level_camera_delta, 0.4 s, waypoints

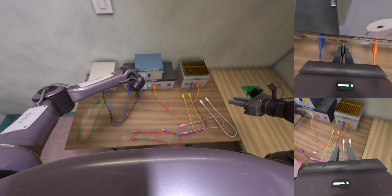R 431 489 288, -34 70 63, 88 0 47, 24. L -57 638 467, -3 88 48, 100 0 6, 12. Base. Camera 1476, 0 85 53, 100 0 0

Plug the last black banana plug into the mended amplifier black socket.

R500500501500500500500 L500500508500500500488 B500500500
